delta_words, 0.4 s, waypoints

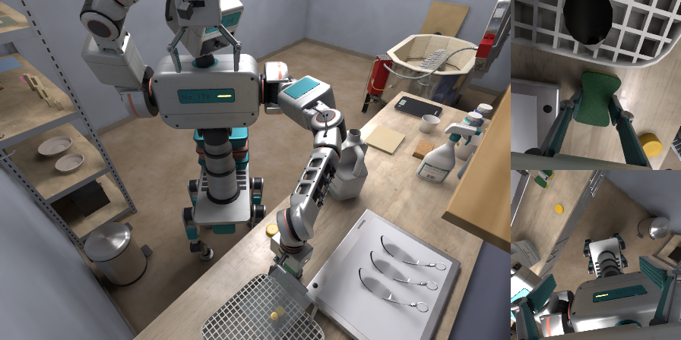R -132 318 713, 0 100 0, -100 0 -4, 144. L 89 793 358, -1 100 0, -70 0 72, 47. Camera 824, 0 70 71, 100 1 0

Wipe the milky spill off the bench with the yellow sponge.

R right 1 open 1 L down 1 away 43 tipaway 0 close 2
